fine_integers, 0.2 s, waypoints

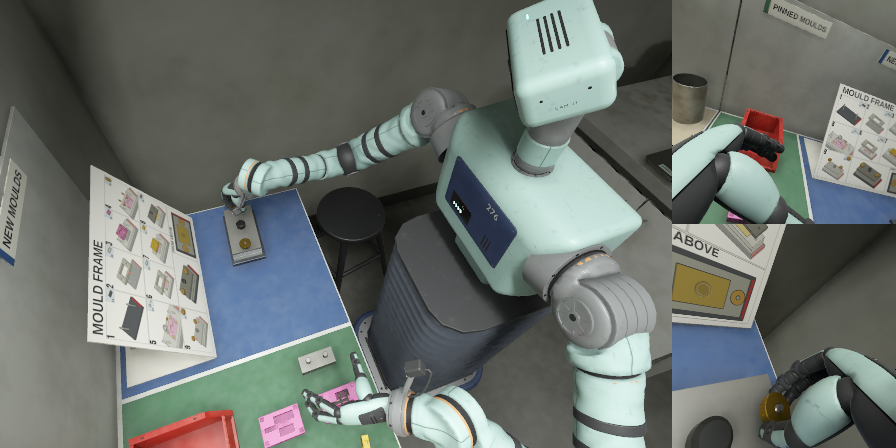R 523 -379 863, 0 2 -100, 54 -84 -2, 21, tips 11 21 105, 21 55 105, 5 55 105. L 438 164 1029, 21 -87 -44, -94 -30 15, 81, tips 13 10 103, 18 -89 104, 3 -89 105. Base. Camera 512 307 1682, -23 -54 -81, -94 34 4
52259,-37858,86288,-29976,-8847,-13,2131,1056,2111,10452,2078,5468,10524,533,5538,10481,43832,16449,102866,18272,-12066,9896,8060,1269,1027,10333,1784,-8897,10428,341,-8946,10526,0,0,0

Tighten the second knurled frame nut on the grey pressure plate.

52399,-37752,86434,-31287,-1745,20,623,1585,3308,10219,1944,4942,10352,477,5195,10335,43860,16515,102844,18253,-12053,9900,8060,1267,1025,10334,1784,-8896,10429,341,-8945,10527,16,5,0
